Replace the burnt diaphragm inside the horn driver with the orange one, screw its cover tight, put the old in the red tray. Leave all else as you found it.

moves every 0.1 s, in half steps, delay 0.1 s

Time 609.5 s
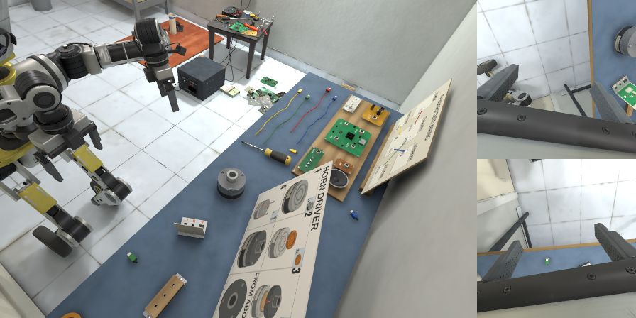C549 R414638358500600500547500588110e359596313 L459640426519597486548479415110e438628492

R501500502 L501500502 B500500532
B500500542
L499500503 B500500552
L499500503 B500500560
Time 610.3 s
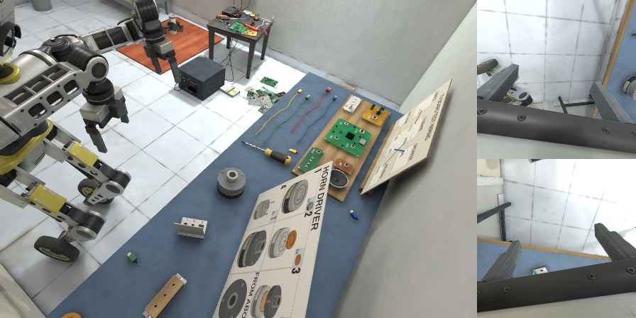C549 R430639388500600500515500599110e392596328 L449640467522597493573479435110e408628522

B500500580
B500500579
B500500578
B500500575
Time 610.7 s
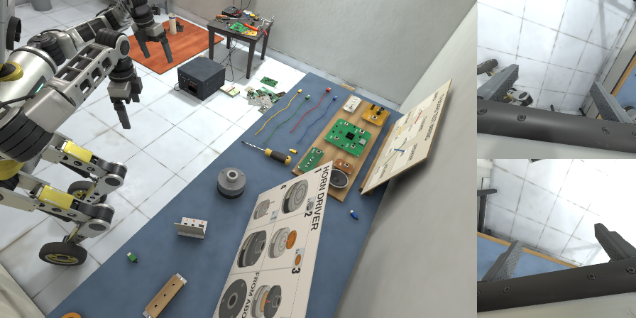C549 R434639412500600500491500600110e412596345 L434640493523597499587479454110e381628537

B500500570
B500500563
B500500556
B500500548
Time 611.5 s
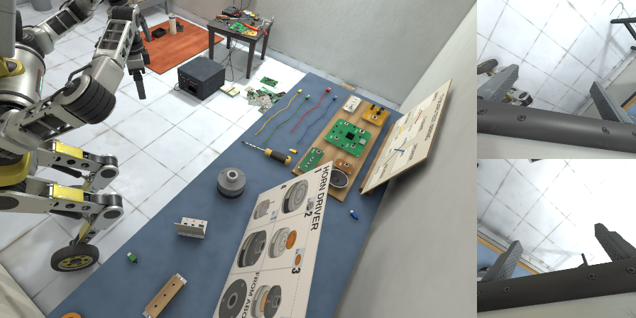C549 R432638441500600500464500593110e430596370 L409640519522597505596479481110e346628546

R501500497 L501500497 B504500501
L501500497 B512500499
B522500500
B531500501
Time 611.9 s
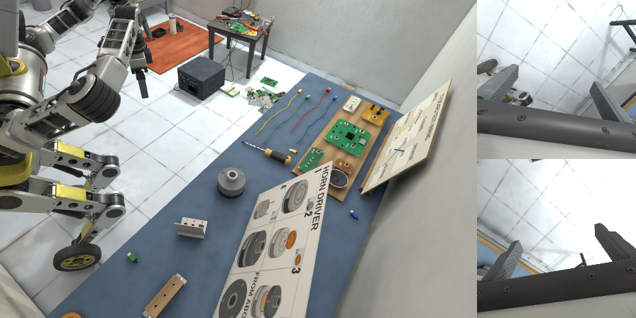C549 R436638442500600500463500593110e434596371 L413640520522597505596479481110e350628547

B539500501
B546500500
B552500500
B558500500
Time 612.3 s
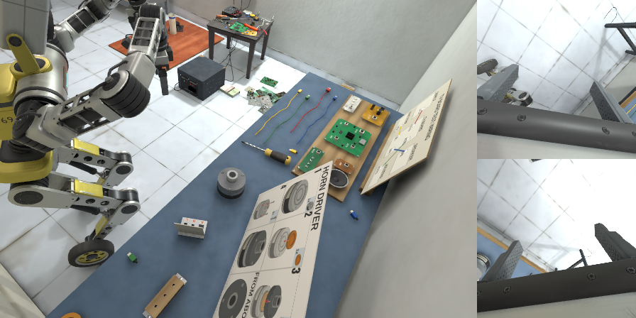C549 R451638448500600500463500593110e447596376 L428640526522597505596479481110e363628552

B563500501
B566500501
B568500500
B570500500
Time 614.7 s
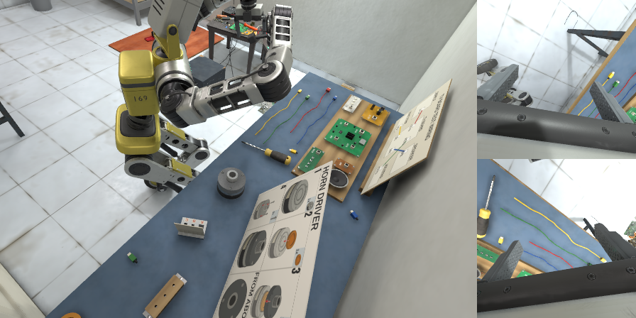C549 R543639468500600500479500598110e530596398 L533640548523597502592479466110e476628585

B500500435
L502500499 B500500430
B500500426
B500500422
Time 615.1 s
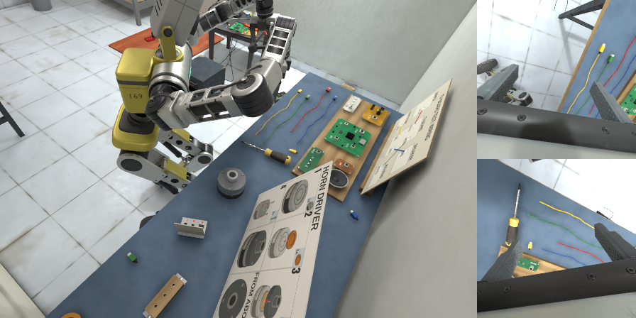C549 R543638450500600500497500600110e519596385 L548640531522597497584479450110e494628579

B500500419
B500500418
B500500418
B500500418
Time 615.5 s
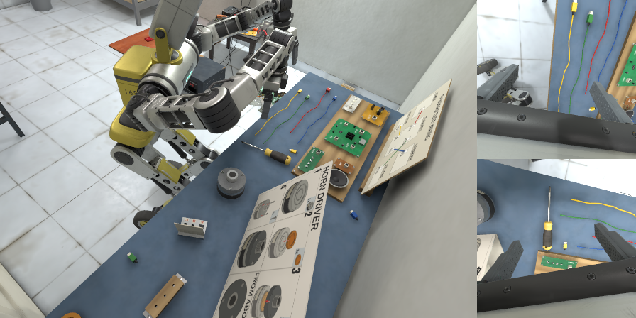C549 R537638426500600500521500598110e499596369 L561640503521597492570479431110e521628563

B500500419
B500500422
B500500425
B500500429
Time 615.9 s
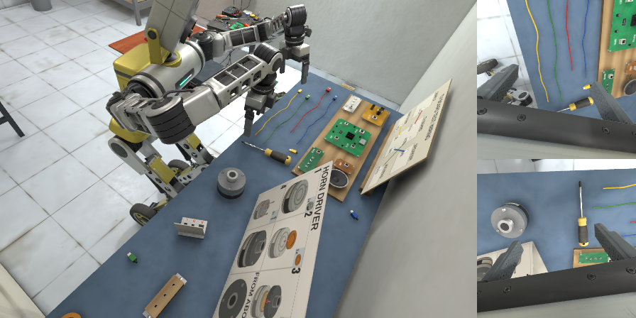C549 R524638402500600500546500589110e469596357 L568640470518597487549479415110e547628535

B500500434
B500500440
B500500447
B500500454
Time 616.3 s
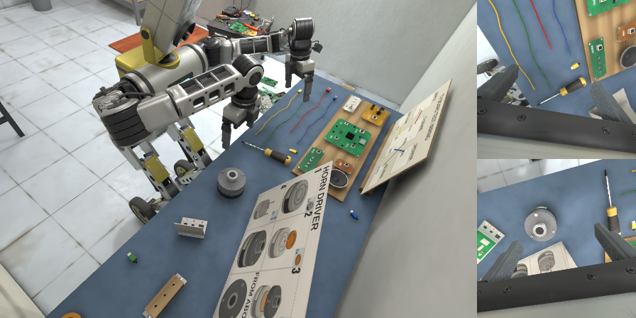C549 R512638388500600500562500579110e450596353 L567640447516597484532479408110e559628515

L499500503 B500500462
B500500470
R501500502 L501500502 B500500479
B500500487
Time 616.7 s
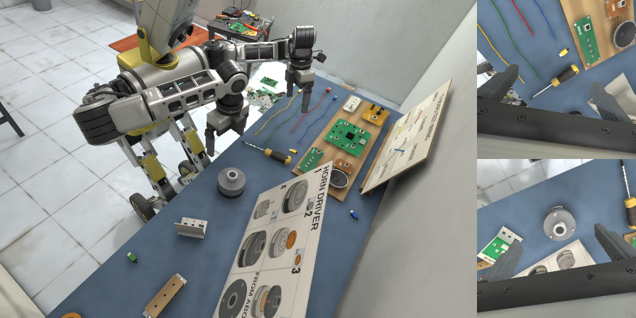C549 R504638382500600500569500573110e439596353 L565640435514597482523479405110e563628504

R503500501 L501500502
hold
hold
hold
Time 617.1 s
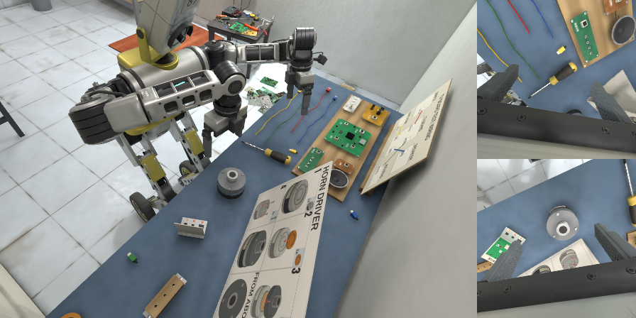C549 R504638381500600500569500572110e439596354 L565640435514597482523479405110e564628503

R525524497495528489493 L495488503502484508500e498480501
R550546494488556479486 L492476506501468517500e496462500
R559556494488568475500 L490470507503462521500e495460503
R557554495491568471493 L490470507504462522500e493458503
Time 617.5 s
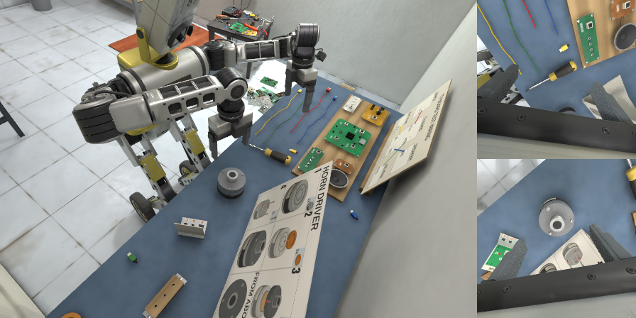C549 R513646381511599492589494546096e441596355 L564636436507599485542484411110e563622503

R557548499497570470500 L490470507505462520500e492458502
R556544507504572471491 L490470507507462519500e490460502
R556540516510574475500 L490472507507464519500e489460501
R555536523516576477491 L489472505506464517500e487458502
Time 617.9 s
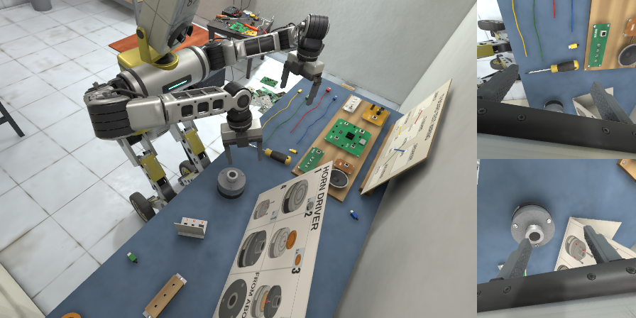C549 R523655381522596485597478502080e445596357 L562630437497599490564494424110e562616503

R553530532519578480500 L489472505508464516500e487460502
R549526539525578484492 L489472505509464515497e487462500
R547522540529578486500 L490474502508462516500e488468497
R544520541531578490494 L487474500508460516496e488472499
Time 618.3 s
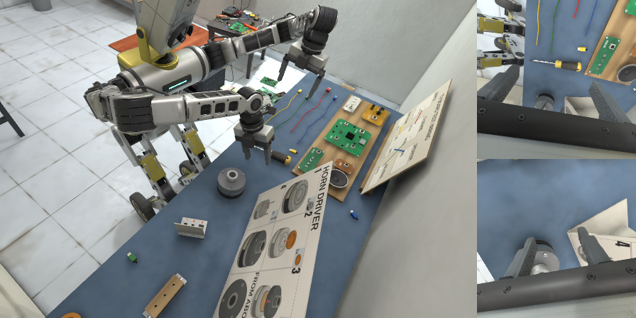C549 R535662390526596486573471438063e458598365 L559624438486599494585509447107e558605504

R538518544531578494500 L486474498505458515500e486470502
R534516544533576500496 L483476492504456514493e483468506
R529512544533574504500 L481476489503452516500e486476504
R525508543533572509496 L480476485501450517492e493484503
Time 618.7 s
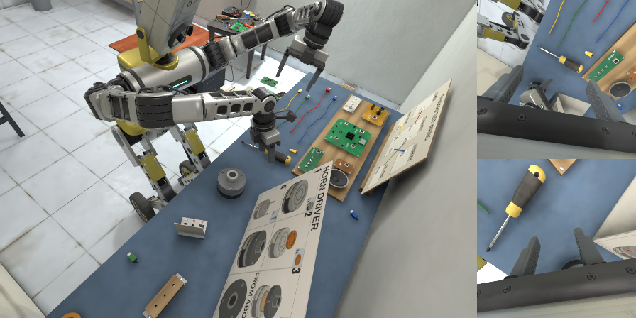C549 R543665399521598496526490404053e466602372 L556618437477597491595521479096e555599504

R524508546532570511500 L477478484501448517500e495490503
R523508544531570514496 L476480482502448519492e494490505
R521508545529572519500 L478480482503448521500
R521506543525566521500 L479478483504452518500
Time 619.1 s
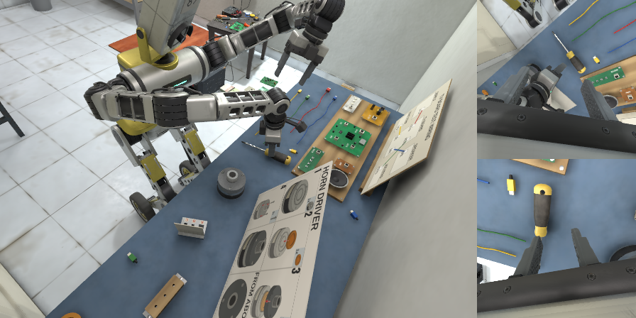C549 R548667409511599510473513405045e474607379 L551614433469593482593534516080e554597505

R513504527515540513500 L487486491503470512500
R504500509506514504500
hold
hold
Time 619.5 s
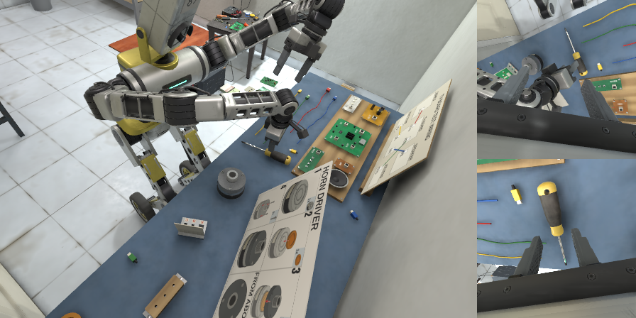C549 R549668412507598516455517412045e477609382 L549612432467592479588538529080e553596505

R497544512499500498492
R491584524499502498500
R495580522
R501550511
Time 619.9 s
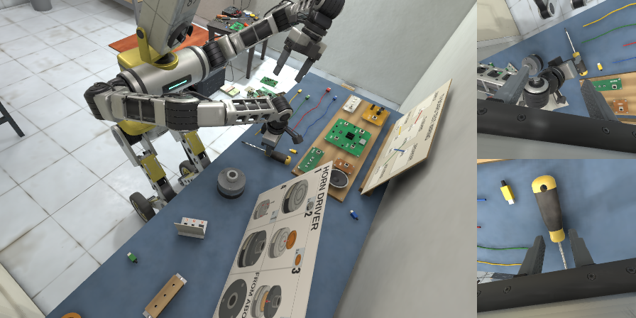C549 R549680416508598516455517413037e478614382 L549612432467592479588538529080e554596505

R501530506
R502518504
R501508502
hold
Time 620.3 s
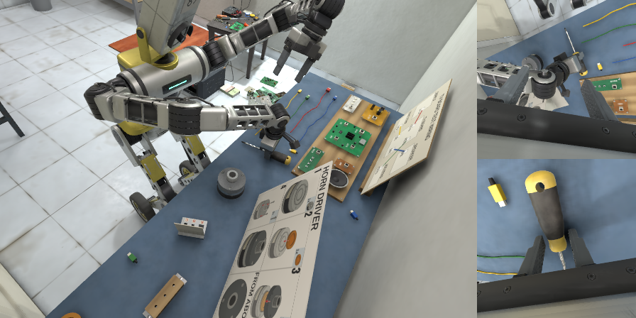C549 R549685417508598516455518413037e479616382 L549612432467592479588538529080e554596505

hold
R500500500499500498477
R500500500
R500500500500500500500
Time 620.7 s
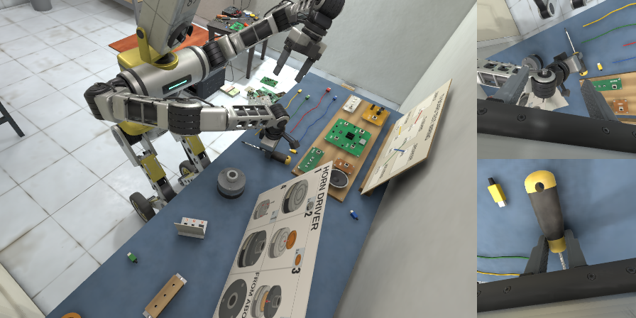C549 R549685417509598515455518412025e478616382 L549612432467592479588538529080e554596505

hold
hold
hold
R500472500
R498442496502498499500 L498500496501496502500
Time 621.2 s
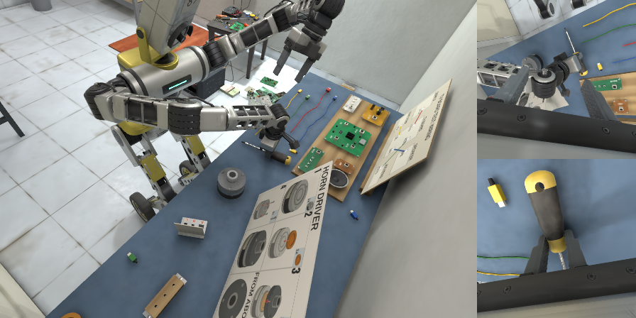C549 R549684417509598515455517412025e478615382 L549612432467592479588538529080e554596505

R491430485504488489500 L494498483505482506500
R482434471508476479500 L491498467512466512500
R477434456510466469500 L487498453519452517500
R472434449511460462500 L485496445524442522500
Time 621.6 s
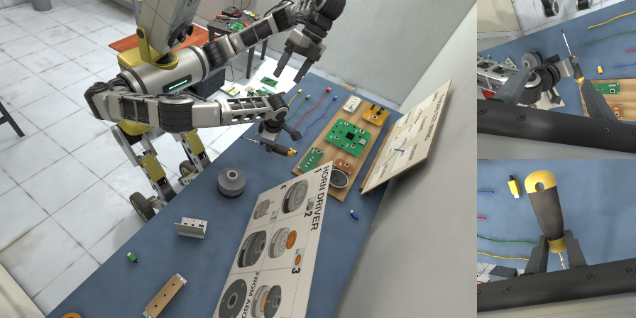C549 R546670412517596521468525409025e469608371 L548611427465591478579541546080e553594500

R470434450508460456500 L483496441525438524500
R468434451503462454500 L483496440526438523494
R468432455497464453500 L483496441529438524500e482476447
R467432458492468451500 L485496441529438524489e479478446
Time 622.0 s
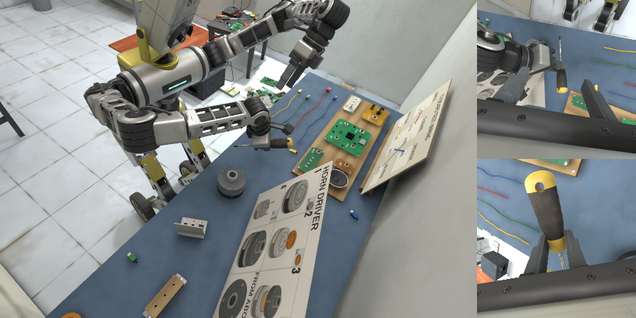C549 R540656402540586532506533406025e449607353 L544611414459589478541539582074e550589489

R466430461487474449500 L485494441529440524500e481484445
R464428466482478449500 L483496440529440524493e482488442
R464428466480480448500 L483496440532440525500
R466432470479482450500 L485496445531444523500
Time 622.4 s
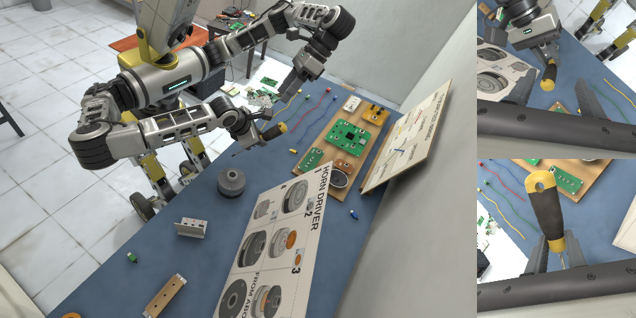C549 R533642394561572534531518407025e434608346 L541610403454586478500525597060e547587480

R480458481485490469500 L490498465519466513500
R493486494 L497500488506488504500
hold
hold
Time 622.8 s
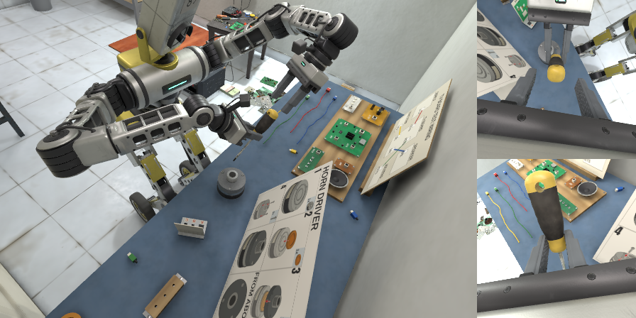C549 R528633390574559533541499409025e423610343 L539609395451584478472509595060e544587472

L484538494
L468574489497498499500
L464580484
L466562485
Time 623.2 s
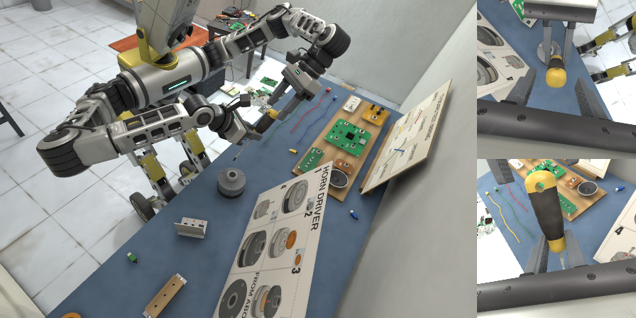C549 R528633390574559533541499409025e423610343 L536617394451584477471509595060e546588475

L474544488
L483530492
L491518495
L494512496
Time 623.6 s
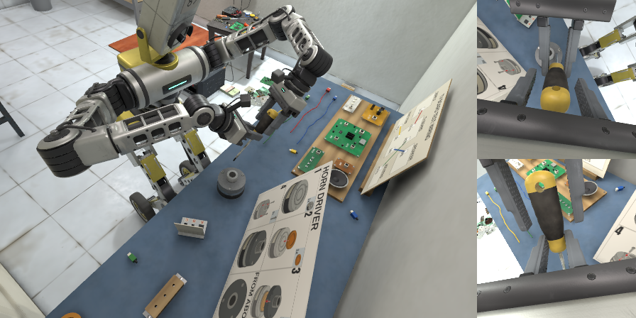C549 R528633390574559533541499409025e423610343 L530628391451584476471510595060e548590475

hold
hold
L500500500500500500460
L500500500500500500460
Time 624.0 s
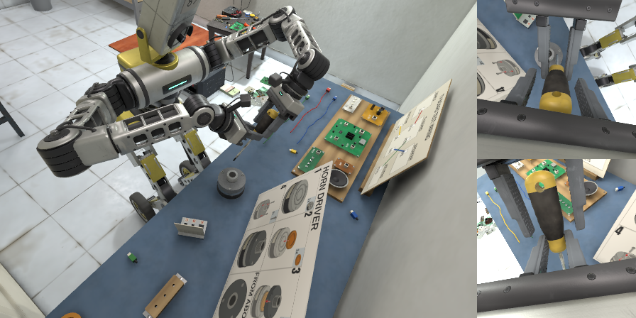C549 R528633390574559533541499409025e423610343 L530629391451584476471510595060e548590475

L500500500500500500469
hold
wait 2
R500498500500500500530
hold
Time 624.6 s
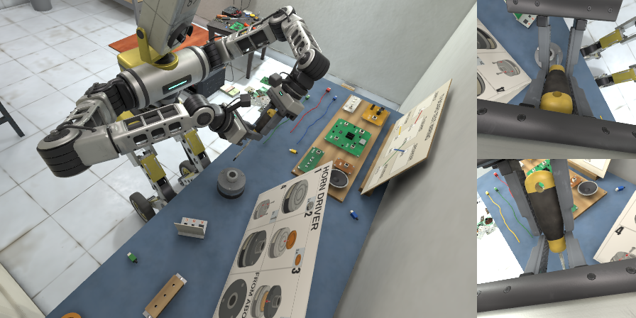C549 R528633390574559533541499409025e423610343 L530629391451584476471510595032e548590475

R500500500
hold
R485492492500500500525 L499498498497504499500
R455472479 L498498496494512496500e496496495
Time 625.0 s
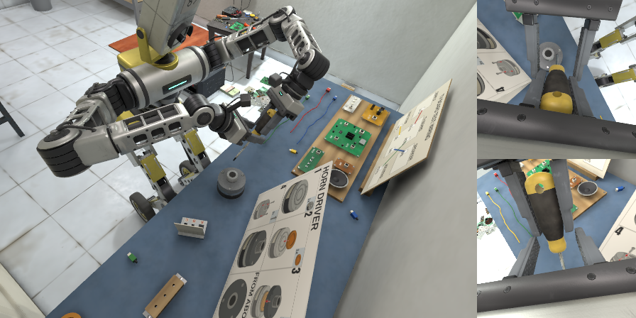C549 R528633390574559533541499409055e423610343 L530629391451584476471510595032e548590475

R447474476502502499503 L497498493487530486500
R464502484502506499500 L494498487475552476500
R483524488500508500500 L494502483469568472500
R489530490499508498500e478504500 L493500481469574472500
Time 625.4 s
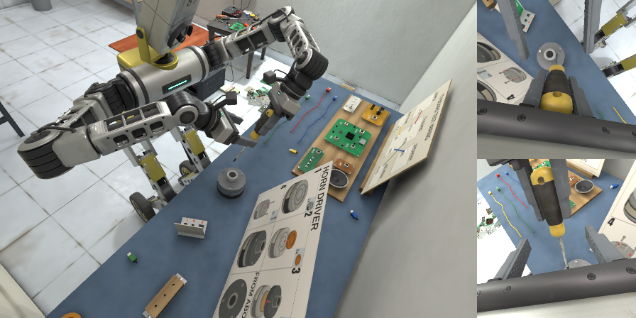C549 R520631386575558531538500408084e412612341 L529629389455587479502525597032e547591471

R487532491499508498505e478504500 L491498480469576472500
R485532492501508497500e478508500 L491500480471576472500
R487532491502508499503 L493500481474576473500
R487532491502508499500 L493498481475578474500
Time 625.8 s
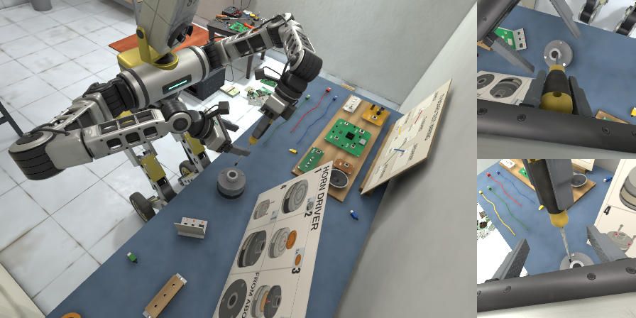C549 R517637384578557526533499405092e407613341 L527629384463591483558537572032e545592464

R487530491499508498500 L493498481475580474500
R487530491499508498500 L493500481477580475500
R487530491501506497505 L493500481480580476500e480502467
R487532491501506497500 L493498481483582477500e477500466
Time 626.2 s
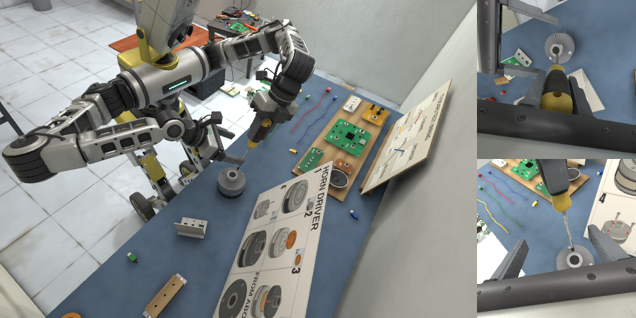C549 R514644382580556522527499404097e403617341 L526629380472595486593531519032e542594457

R487530491501508497503 L493498481484582476500e477502466
R487530491501508497500 L493500481486584480500e477506466
R487532491501508497500 L493500481489584481500
R487530491501508497500 L491498480489584481500
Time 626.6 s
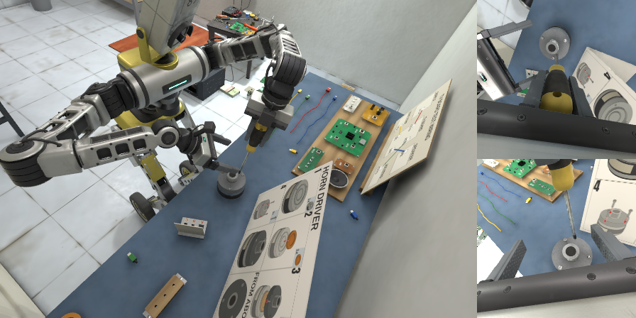C549 R511650380582554518522499403100e400619341 L524629377479597490592516465032e538594451

R487530491502508499505 L491498480491584482500
R486530489501508497500 L493498481494586483500
R487532491501508497503 L493498481496586482500
R487532491501508497500 L493498481497586484500
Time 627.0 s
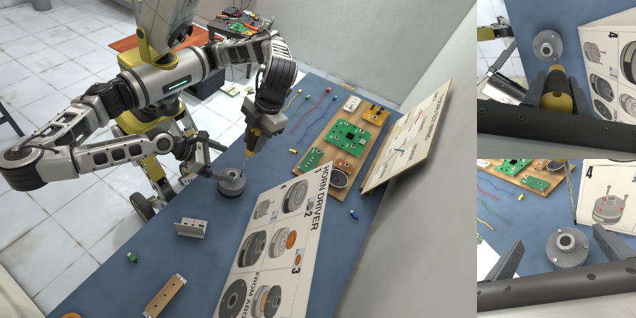C549 R509656378584553514516500401105e397624341 L523628372488599495555502416032e532596444

R487530491501506497500 L493498481499586485500
R487530491501506497500 L493498481502586486500
R488524494501506497500 L493498486502566490500
L497500493500532496500
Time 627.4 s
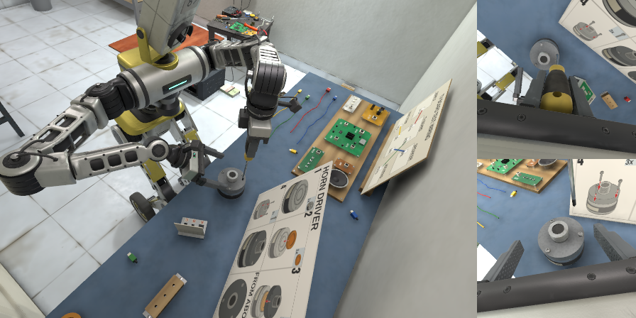C549 R505664376586551509511500401108e392630341 L521628368499600500487499401032e522598435

R499502498
L501498502500502500500
L500498500
hold
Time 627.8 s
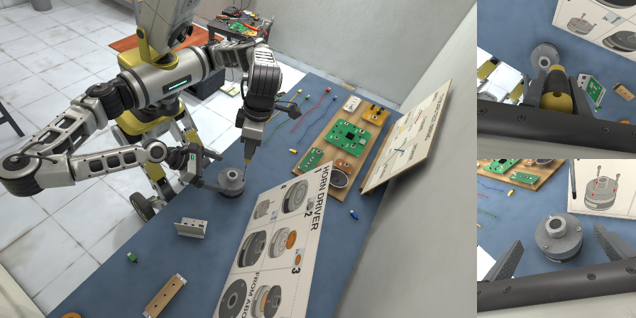C549 R505665375586550509510500400108e392630341 L521628367500600500479500402032e521598435

hold
R513524500 L482506500500474500500
R525548501e535520490 L465512497500450500500
R530558503e541526489 L460514495500444500500e496500497
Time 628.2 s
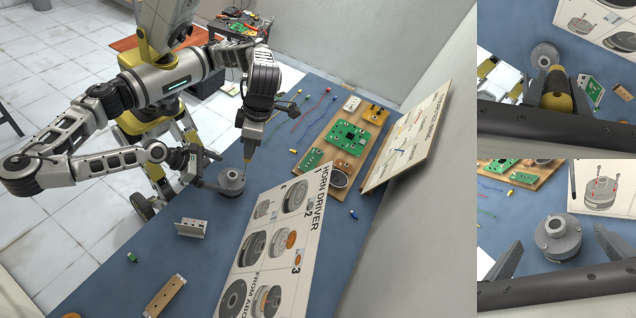C549 R507668375586550509510500400108e396632340 L518629367500600500492500400032e521598435

R528554502e539532493 L463512497501450502500e494494501
R523544502e529530495 L475514499501466502500
R521532501e525522497 L488514499500482500500
R519524502e523516498 L496514500
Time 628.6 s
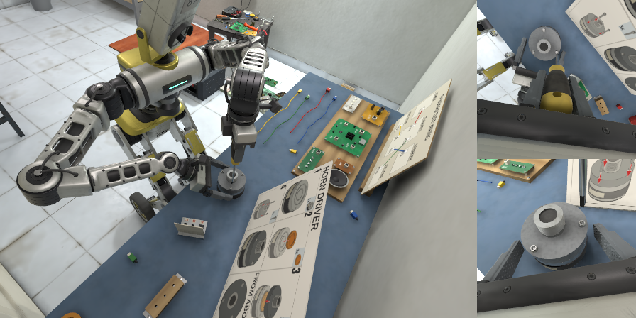C549 R513679376586550509510501400108e403638339 L512632366500600500523500403032e520597435

R516520501500500500472 L500512500
R509512500 L500508500
hold
hold
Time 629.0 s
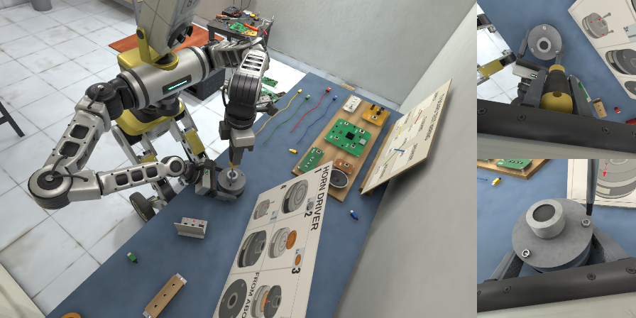C549 R515682376586550509510501401092e405640339 L511634366500600500524500403032e522598436

hold
hold
R502502499500502500506 L503502501500546500500
L505504502500592500500
L504504500500608500500
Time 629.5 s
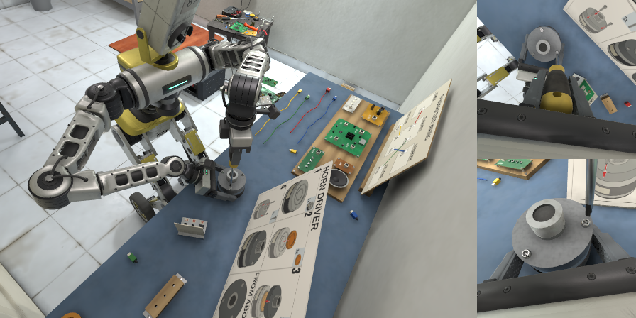C549 R515682376586550509510501401092e405640339 L512634367500600500501500400032e522598436

L503502501499610498500
L500500500499612498500
L502500499500610500500
L502500499500610500500
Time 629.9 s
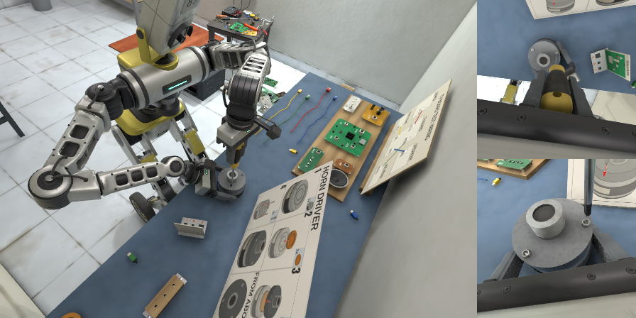C549 R515682376586550509510501401092e405640339 L512635367500600500421500439032e523601435

L502500499500604500500
L500500500500566500500
L500500500500524500500
hold
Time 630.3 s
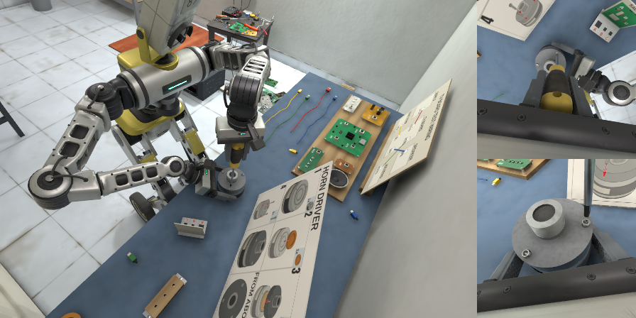C549 R515682376586550509510501401092e405640339 L512635366500600500401500484032e524602434

hold
R502502499498502501490 L500504500
L500510500
L501510502
